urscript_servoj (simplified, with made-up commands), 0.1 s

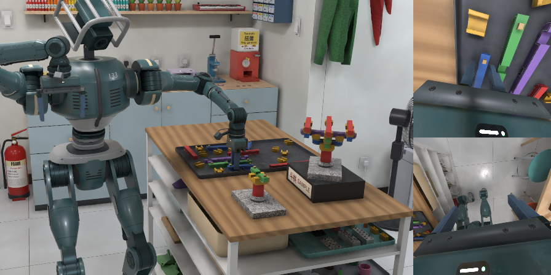R joints 128 45 -100 110 -59 98 -115, 378 -175 1143, 0 0 -100, 0 -100 0, 110. L joints 107 117 -124 113 76 -76 -102, 222 529 828, 0 -1 -100, -98 21 0, 30. Torso joints 384. Base. Camera 1958 -463 1551, -86 42 -29, 44 90 2
right: servoj([2.2362, 0.7874, -1.7379, 1.9157, -1.0283, 1.7066, -2.0157])
right: rq_move(0)
left: servoj([1.8661, 2.0450, -2.1582, 1.9802, 1.3189, -1.3349, -1.7752])
left: rq_move(186)
set_torso([0.384])
set_base([0.000, 0.000, 0.0000])

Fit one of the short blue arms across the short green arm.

left: rq_move(222)
set_base([0.000, 0.000, 0.0003])
